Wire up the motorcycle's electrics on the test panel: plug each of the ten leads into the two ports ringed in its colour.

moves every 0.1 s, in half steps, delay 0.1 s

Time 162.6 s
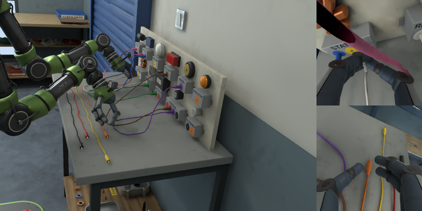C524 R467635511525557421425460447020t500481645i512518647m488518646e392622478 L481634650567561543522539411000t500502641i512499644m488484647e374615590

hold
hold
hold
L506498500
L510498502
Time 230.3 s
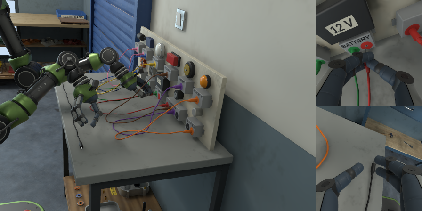C524 R451630493523557421424460448020t500481645i512518646m488518646e382624463 L502632583574556536514540410000t500503642i512499644m488487648e375618569

R484528481 L511508504
hold
hold
R498500499
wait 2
L500498500499498504500
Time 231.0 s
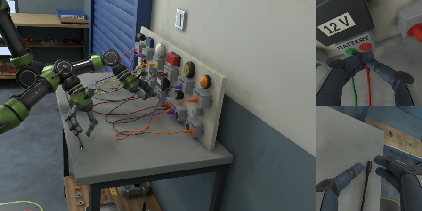C524 R449635489523557421424460449020t500481645i512518646m488518646e377623456 L504634584574556536513540410000t500503642i512499644m488487648e377617570

L503498499496496509500
L504496500495494513500
L504496500495492513500
L506498500496494509500
L510498502
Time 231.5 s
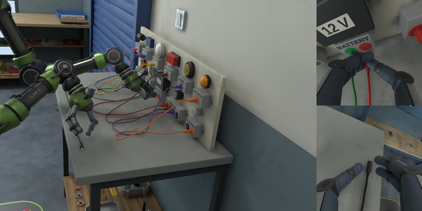C524 R449635489523557421424460449020t500481645i512518646m488518646e377623456 L505634584569562537514539409000t500503642i512499644m488487648e380616570

L510498502
L507498503
hold
L502498501
hold
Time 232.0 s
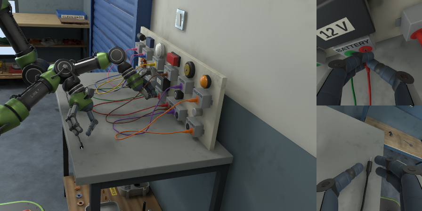C524 R449635489523557421424460449020t500481645i512518646m488518646e377623456 L506634584568563537514539409000t500503642i512499644m488487648e383615570

hold
L504498501
L507498505
L510498506t500488494i500507496m500518492
L512498507t500485491i500510494m500521490
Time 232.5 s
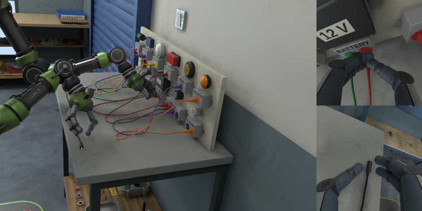C524 R449635489523557421424460449020t500481645i512518646m488518646e377623456 L507634584568563537514539409000t500503642i512499644m488487647e384614570

L516500509t500481489i500513493m500524489
L517500511t500478486i500515491m500526487
L517500511t500475483i500517490m500529485
L517498511t500473480i500518488m500531483
hold
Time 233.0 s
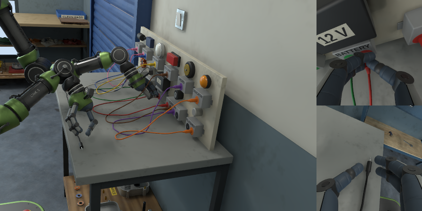C524 R449635489523557421424460449020t500481645i512518646m488518646e377623456 L509634585567564537514538409000t500503642i512503642m488488646e386613571

L515498510
hold
hold
hold
hold
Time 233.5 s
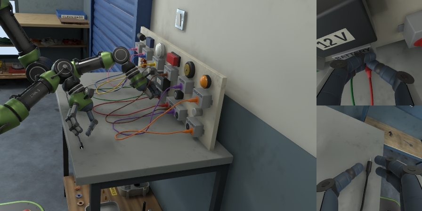C524 R449635489523557421424460449020t500481645i512518646m488518646e378623456 L510633586568563537514539409000t500498639i512504641m488491645e387613571

Lt500479485i500515491m500526486
Lt500487491i500512493m500522488
hold
L499502493t500490493i500509495m500519490
L494502487t500503502i500496502m500507497
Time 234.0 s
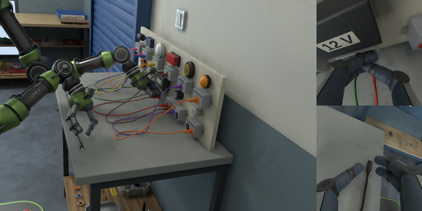C524 R449635490523557421424460449020t500481645i512518646m488518646e378623456 L511633587568563538515539409000t500493636i512506640m488495644e387612571

L493502486t500520508i500482506m500493502
L494502487t500526509i500477506m500488502
L491504490501502498500i500478507m500488502
L481504493502504494500t500520506i500479507m500491501
L474504494504506491500i500486504m500496501
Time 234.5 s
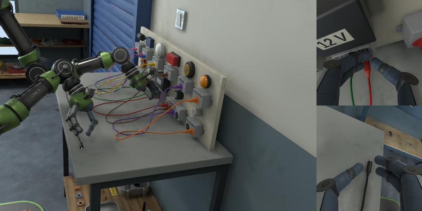C524 R449635489523557421424460449020t500481645i512518646m488518646e377623456 L510634585568563537514539409011t500514644i512491644m488482646e386613571

L470504494503506486500i500491502m500501500
L473504493503506488500i500497500m500502500
L481500494t500499500i500501499
L488500497501502496500t500499500
Li500501500
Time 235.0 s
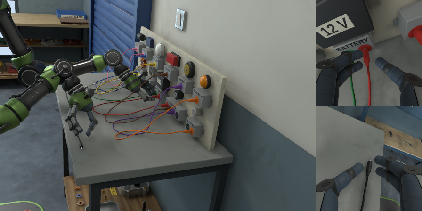C524 R449635489523557421424460449020t500481645i512518646m488518646e377623456 L505634584574557536513540409021t500519645i512481647m488482647e379617570

hold
L498498499
Lt500497500i500504500m500505500
Lt500496500i500505500
Lt500496500i500505500m500506500
Lt500496500i500505500m500506500
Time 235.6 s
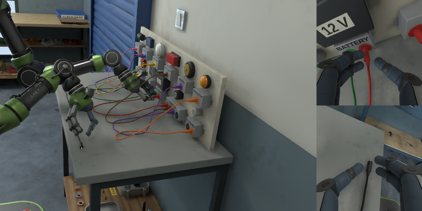C524 R449635489523557421424460449020t500481645i512518646m488518646e377623456 L505634584574557536513540409014t500516645i512485647m488486647e378617570

Lt500496500i500505500m500506500
Lt500496500i500505500m500506500
Lt500496500i500505499m500500499
Lt500496500i500506500
Lt500496500i500505500m500499499
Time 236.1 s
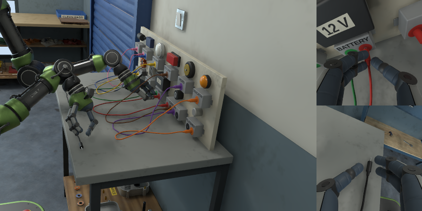C524 R449635489523557421424460449020t500481645i512518646m488518646e377623456 L505634584574557536513540409002t500510645i512492646m488490647e378617570

Lt500496500i500505500
L500498500t500496500i500505500
L502498501t500500499i500501500
L504498501t500491495i500508496m500509497
L504498501t500478486i500518489m500519491
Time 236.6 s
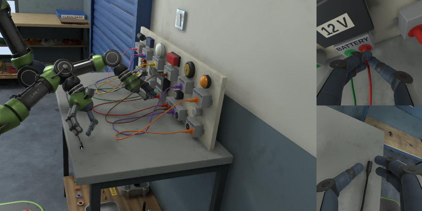C524 R449635489523557421424460449020t500481645i512518646m488518646e377623456 L505634584574557536513540409000t500507645i512497647m488489647e378617570

L506498502t500471480i500524485m500525487
L507498503t500472480i500524485m500525486
L511496504t500470477i500524484m500528484
L514496508
L516496509
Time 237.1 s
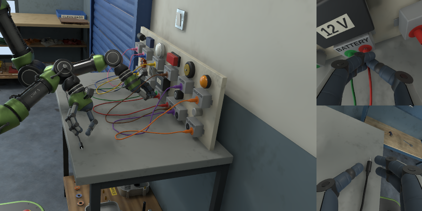C524 R449635489523557421424460449020t500481645i512518646m488518646e377623456 L505634584574558536513540409000t500503642i512503643m488490646e379616570

L520496510t500472479i500519487
L522494511i500518488
hold
hold
hold
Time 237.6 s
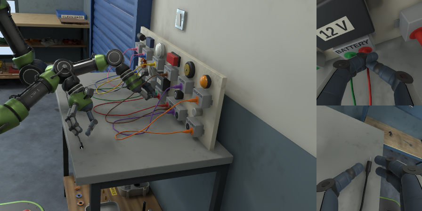C524 R448635489523557421424460449020t500481645i512518646m488518646e377623456 L506634584573558536513540409000t500501641i512506642m488489646e381616570

L503498503
L494498498
L493500497
L491500496
L496498499t500473480
L504496501
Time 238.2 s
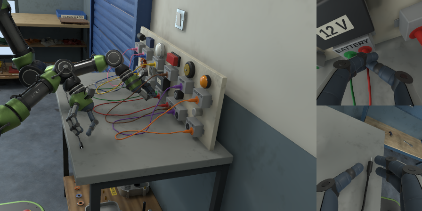C524 R449635489523557421424460449020t500481645i512518646m488518646e378623456 L506634584574557536513540409000t500501641i512506642m488489647e379616570

hold
hold
hold
hold
hold
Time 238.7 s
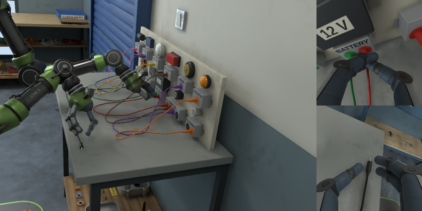C524 R449635489523557421424460449020t500481645i512518646m488518646e377623456 L506634584574557536513540409000t500501641i512507642m488489647e380616570

hold
hold
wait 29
L498498499500500500500
hold
hold
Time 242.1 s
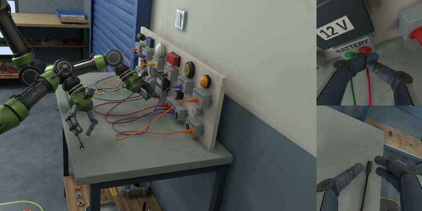C524 R449635489523557421424460449020t500481645i512518646m488518646e377623456 L506634584574557536513540409000t500500641i512507642m488489647e380616570

hold
Lt500474481i500515489
L500500500t500485490i500505495m500521489
L502500501501500498500t500504500i500488502m500505496
Lt500517504i500477505m500494499
Lt500518505i500478505m500493500
L500498500m500492501
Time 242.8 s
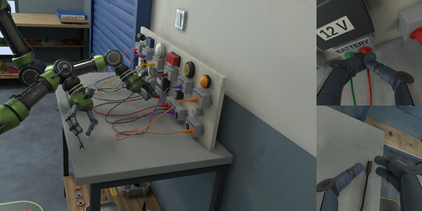C524 R449635489523557421424460449020t500481645i512518646m488518646e377623456 L506634584574557536513540409000t500505641i512499642m488487646e380616570

Lm500496501
hold
L494496500m500501500
L486486497m500501500
L471468491
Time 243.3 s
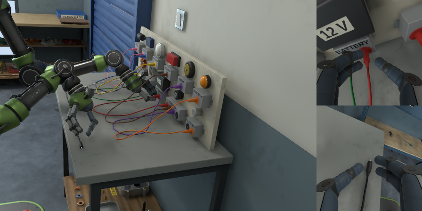C524 R449635489523557421424460449020t500481645i512518646m488518646e377623456 L506634584574557536513540409020t500519646i512482647m488482647e379616570

L450434484
L428402480
L413370480
L400356486500496500500
L383364501500486500500
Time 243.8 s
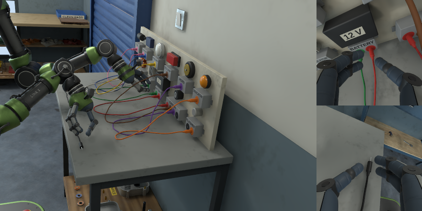C524 R449635489523557421424460449020t500481645i512518646m488518646e377623456 L495618581574557536513540409019t500519646i512482647m488482647e374618569

L370386517500472500500
L362430538500456500500
L361470550500444500500
L369504559500434500500
L380522562500428500500
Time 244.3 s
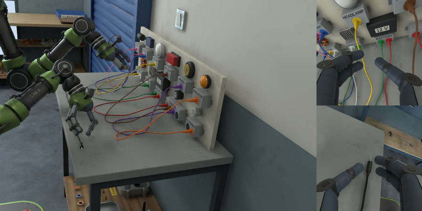C524 R449635489523557421424460449020t500481645i512518646m488518646e377623456 L472601586566557549531540414019t500519646i512482647m488482647e366621568

L392532560502426501500
L397534558502424501500
L402534558502424501500
L402532556500424500500
L402532558500424500500
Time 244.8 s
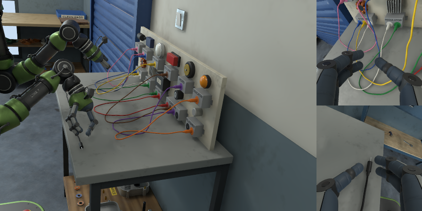C524 R449635489523557421424460449020t500481645i512518646m488518646e377623456 L447607600530557577572540443019t500519646i512482647m488482647e351623566

L401532559500424500500
L398536562500424500500
L394538565500426500500
L386542571502430501500
L378546574502436501500
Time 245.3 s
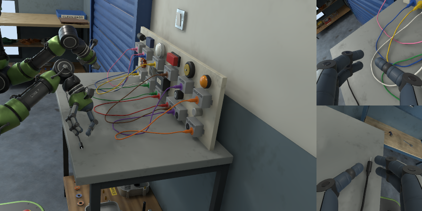C524 R449635489523557421424460449020t500481645i512518646m488518646e377623456 L426615613488557581591540486019t500519646i512482647m488482647e345624566

L370558577502448501500
L371568575500460500500
L384576564500476500500
L406574551
L435560534
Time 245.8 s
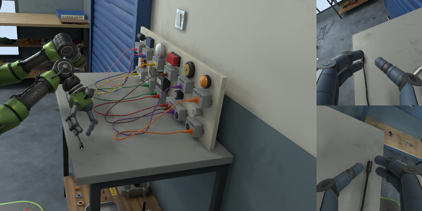C524 R449635489523557421424460449020t500481645i512518646m488518646e377623456 L401627628463557573591540514019t500519646i512482647m488482647e328622561

L457542522
L477524510
hold
hold
hold
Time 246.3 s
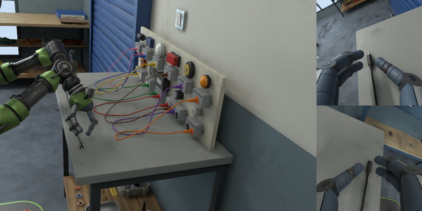C524 R449635489523557421424460449020t500481645i512518646m488518646e378623456 L394635632463557573590540515019t500519646i512482647m488482647e323621558

hold
R499506487 L493506508
R498514478 L485514516500502500500
R498528473 L484528519
R496536479 L485536516
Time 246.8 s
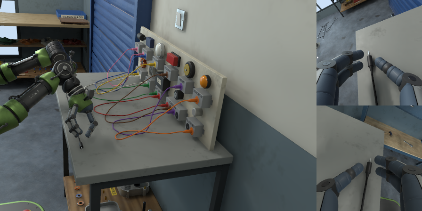C524 R449636487523557421424460449020t500481645i512518646m488518646e377623455 L393636634463557573591540514019t500519646i512482647m488482647e322621557

R497536486 L490534509
R499528493 L495528502
hold
L500508500
Rt500500501
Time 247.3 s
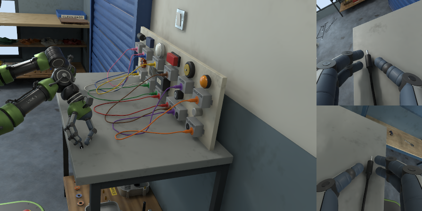C524 R449642485523557421424460449019t500482645i512518646m488518646e374623452 L392642635464557574591540514018t500518645i512482647m488482647e321620555

R498502499
Rt500499501 Lt500502500
Lt500503501
R496504499497500501500t500504500i500496500m500495500 L497504497499500502500t500497501i500505500m500505500
R496508499498500506500 L495508496498500506500t500497501
R494512498497500507500t500504500i500496500m500495500 L495512496496500509500t500496500i500505500m500505500
R494512498496500509500t500503501i500496500m500495500 L494514498496500511500t500496500i500505500m500505500
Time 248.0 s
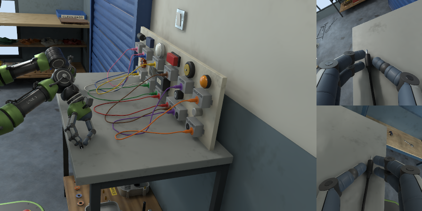C524 R448642485523557421424459449010t500487645i512515646m488514647e374623452 L392642635463556574590541514010t500513645i512486647m488486647e321620555

R494514498496500511500t500502501i500496500m500495500 L494516498495500513500t500497501i500505500m500505500
R494516498495500513500t500497501i500496500m500499500 L494516498493500512500t500503501i500505500m500501500
R495516496494500515500i500495500m500500499 L494516498492498514500i500505500
R495514496494500515500t500494502 L494516498492498514500i500505500
R494514498497502514500i500495500 L494516498493498512500t500490496i500510495m500514494
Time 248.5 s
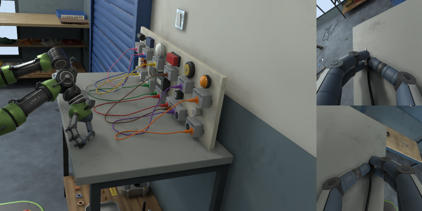C524 R448643485519555419428452450001t500493642i512508646m488515647e376623454 L392643635459555572587548513001t500507643i512493647m488486648e324621557

Rt500499501i500496498m500493498 Lt500478488i500519489m500525488
R494512498t500513494i500486493m500482493 Lt500471480i500524484m500533482
R495512496498500506500t500523485i500478486m500472486 L493510497497500503500
Rt500525482i500476485m500468483 L493510497t500475482i500520487
Ri500479487 Lm500534482
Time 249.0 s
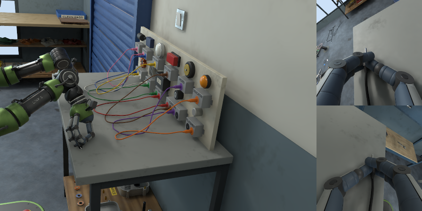C524 R448644485516555418429448451000t500498640i512500643m488515647e376623455 L392644635456555572585552512000t500502640i512501643m488485647e325621557

Rt500522484i500481488
R495506496 L494508498
R497496497t500522485 L498494495
R503484499 L506472491
R520462504499500497500 L523428486
R540440512495500496500t500521486i500484490m500469484 L544384481t500477484i500517489m500532483
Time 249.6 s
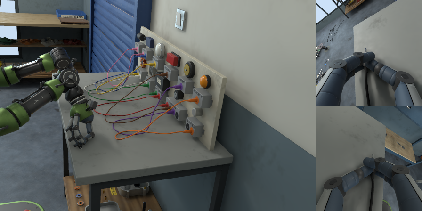C524 R448643485516555418430447452000t500498640i512499642m488515647e377624456 L392642634456555571584553511000t500502641i512501643m488485647e326622558

R562430523491498494500t500516491i500488493m500473488 L565352477501504498500t500482488i500513492m500528486
R581430530487498495500t500511494i500492495m500478490 L582340477501508498500t500487493i500508495m500524490
R590432534485498494500t500506498i500496498m500483494 L601340474499516497500m500523490
R594432535483498493500m500484494 L616350469499526497500t500483490i500511493m500526488
R592430533483498493500t500508496 L631376458499536497500t500480487i500515491m500528486
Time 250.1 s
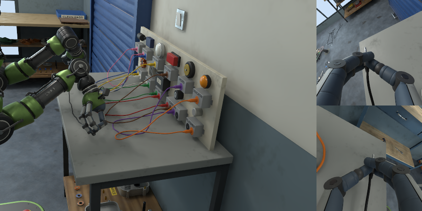C524 R460631490518549415429447454000t500497641i512500643m488514647e386623467 L405616630460555573585551508000t500503641i512500643m488486648e345624566

R587424530485496494500t500509496i500493497m500484494 L641404444499546497500i500514491
R571410522 L645436433497556497500t500485491i500510494m500523489
R556398512495494496500m500484493 L644460426498564495500t500491495i500505497m500519492
R540396501500484496500t500510495 L637478421497568492500t500488494i500507496m500521491
R533404494501472496500 L628488416497572492500t500484491i500511494m500524489
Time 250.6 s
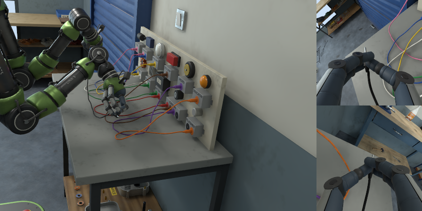C524 R477615495521541411428445458000t500496642i512500644m488513647e399620481 L434597620486557581584550480000t500503641i512500643m488486648e369620570

R529422488503460497500 L620492406497572492500t500481488i500514492m500527487
R527440487504454495500 L613494395497572492500t500478485i500516490m500529485
R527458487504450495500 L603498382497572492500t500475482i500518488m500532483
R525468486504450495500 L596500373497572492500t500474481i500519488m500533482
R523478486504450495500 L591500364497570492500i500518488
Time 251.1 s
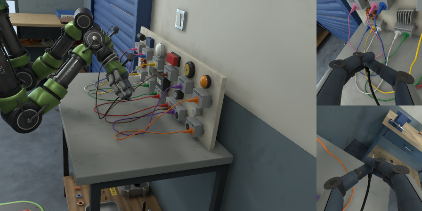C524 R484599494544542420440448439000t500496642i512500644m488513647e400620480 L460595601528558576567546441000t500502641i512501643m488486648e374618567

R523482486504450495500 L589500357496568494500
R524486484504450495500 L592500351496566494500
R524488484506448496500 L595502348496562494500
R522490483507448499500 L601502344496554494500
R518492481506448500500 L604504343496548494500
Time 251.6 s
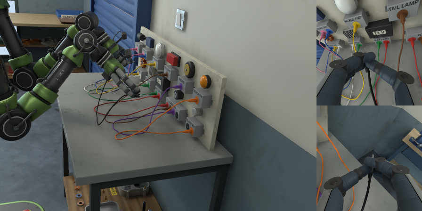C524 R490596491569543442463451421000t500496642i512500644m488513647e395622472 L479595572561558555535542416000t500502641i512502642m488486648e379617562

R515492478507450503500 L607510340497536497500
R515490478509450506500 L609524345499526497500
R520488478508450507500 L610558365498516499500
R528488479509452510500 L604598395
R546488482507456514500 L592638442
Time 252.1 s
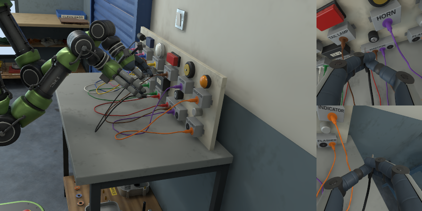C524 R495594487584548475498456410000t500496642i512500644m488513647e394623466 L504600538573557537514541410000t500502641i512502642m488486648e392609552

R562490484506464517500 L575660480
R572496492503474514500 L560656507
R569504500 L548636519
R552510506500494504500 L539598522
R534510507 L531562519
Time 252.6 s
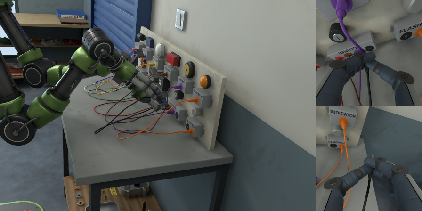C524 R508594485583556493520460411000t500496642i512500644m488513647e409619466 L518628534574557536513541410000t500502641i512502642m488486648e394608552

R516508504 L519532512t500476484i500515490m500532483
Lt500481488i500512493m500528486
L502506505t500486492i500507495m500523489
Lt500491496i500503498m500519492
Lm500518493
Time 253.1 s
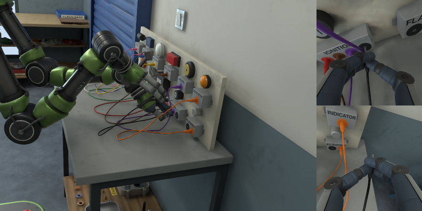C524 R511596486582557494521460411000t500496642i512500644m488513647e410619466 L522634536574557536513540409000t500503641i512500643m488486648e395607552

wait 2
R497498503
L497498503
hold
R497498503
hold
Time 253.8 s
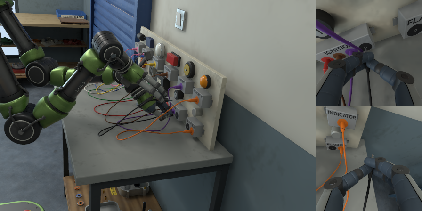C524 R511596486582557494521460411000t500496642i512500644m488513647e410619466 L522634536574557536513540409000t500503642i512500643m488487648e395607553

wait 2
L499500502499496504500
L502500501497492507500
L504500501496490509500
L504498500496490509500
L507496503497494507500
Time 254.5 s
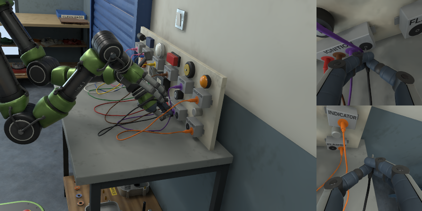C524 R511596486582557494521460411000t500496642i512500644m488513647e410619466 L522634536571560538515540409000t500503642i512500643m488487648e397606552

L509498504
L509498506
L509498506
hold
hold
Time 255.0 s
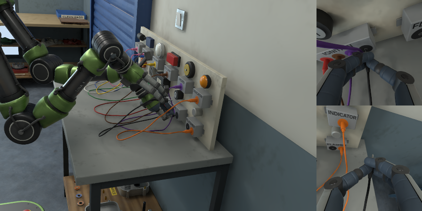C524 R511596486582557494521460411000t500496642i512500644m488513647e410619466 L524634537568563539516539409000t500503642i512499643m488487648e400603552

Lt500487493i500508496m500521491
R499498502 Lt500484491i500511494m500524489
Lt500480488i500514492m500526487
Lt500477485i500516491m500529485
L503496503t500473480i500519487m500533481
L506496507i500518488
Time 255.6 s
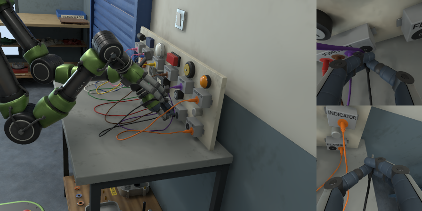C524 R511596486582557494521460411000t500496642i512500644m488513647e410619466 L524634537568563539516539409000t500503641i512502643m488487648e401603551

L510496508
L511498511t500474481
L514498512
L514498512
Rt500511494i500493496m500485494 L516496513
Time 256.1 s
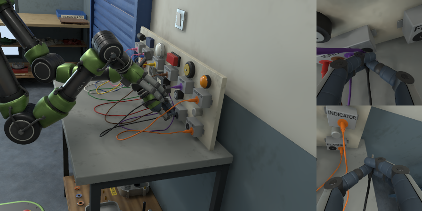C524 R511596486582557494521460411000t500496642i512500644m488513647e410619466 L526634537568563538515539409000t500503641i512503642m488487647e402602552

L517496516
L517498516
Rt500510495
L511498511
hold
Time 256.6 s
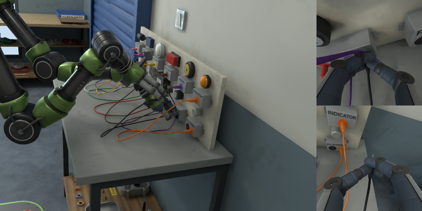C524 R511596486582556494521460411000t500497641i512500644m488513647e410619466 L527634538567563538515539409000t500503641i512503642m488487647e403601552

hold
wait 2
L502498505
L496498500
L492498499
hold
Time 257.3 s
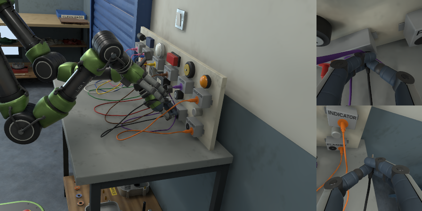C524 R512596486582557494521460411000t500497641i512500644m488513647e410619466 L527634538568563539516539409000t500503641i512503642m488488647e403601552

L497498501
L503498503
Lt500475483i500515490m500531484
Lt500479487i500511493m500527487
Lt500477485i500513491m500528485
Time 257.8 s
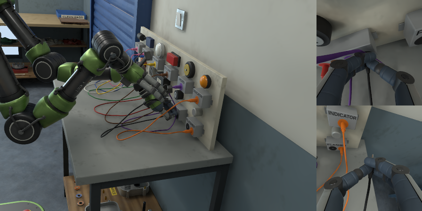C524 R511596486582556494521460411000t500497641i512500644m488513647e410619466 L527634538568563539516539409000t500503641i512503642m488487647e403601552

Lt500474482i500516489m500531483
Lt500473480i500517488m500532482
hold
Lt500476484i500514491m500529485
Lt500491494i500501498m500516492
R497498501 L494490500t500509502i500485503m500501498
L484480496t500516504i500480504m500495500
R498498506 L461452489i500482504m500494500
